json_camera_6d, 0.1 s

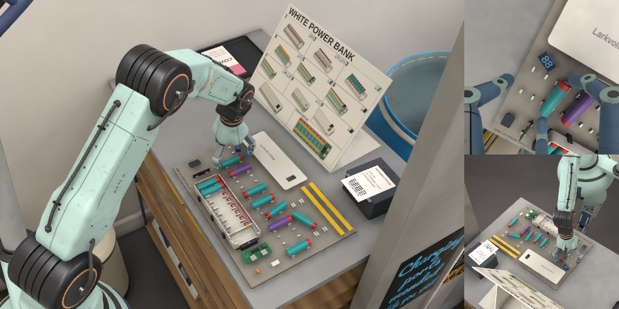R -12 -6 1384, -7 57 82, 50 73 -46, 85, tips 0 -51 147, 43 25 146, -44 26 146. Base. Camera 1062, 0 -67 -74
{"arm": {"position": [-0.012, -0.006, 1.384], "rotation": [0.866, -0.375, 0.331, 0.496, 0.734, -0.465], "gripper": 0.085, "thumb": [0.000, -0.051, 0.147], "index": [0.043, 0.025, 0.146], "middle": [-0.044, 0.026, 0.146]}, "base": [0.000, 0.000, 0.000]}

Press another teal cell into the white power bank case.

{"arm": {"position": [-0.010, -0.013, 1.373], "rotation": [0.866, -0.375, 0.331, 0.496, 0.734, -0.465], "gripper": 0.085, "thumb": [0.000, -0.051, 0.147], "index": [0.044, 0.026, 0.147], "middle": [-0.044, 0.026, 0.146]}, "base": [0.000, 0.000, 0.000]}
